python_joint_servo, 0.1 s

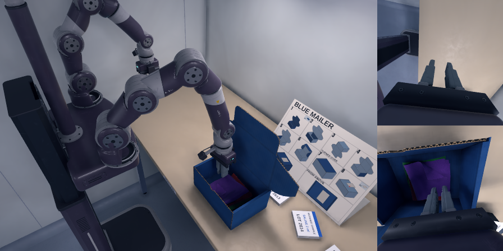R joints 21 41 11 110 -13 16 -14, 401 -336 95, 0 -7 -100, -9 99 -7, 13. L joints 0 0 27 115 0 38 -90, 354 187 247, -1 0 -100, 100 -1 -1, 28. Torso joints 807. Base. Camera -64 -870 951, 38 65 -66, 85 -53 -3
right.servo_j([0.371, 0.721, 0.200, 1.925, -0.228, 0.275, -0.239])
right.gripper.move(0.013)
left.servo_j([-0.006, -0.004, 0.478, 2.013, -0.004, 0.666, -1.573])
left.gripper.move(0.028)
torso.move(0.807)
base.move(0.000, 0.000, 0.000)

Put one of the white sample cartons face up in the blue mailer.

right.servo_j([0.381, 0.712, 0.189, 1.933, -0.174, 0.288, -0.302])
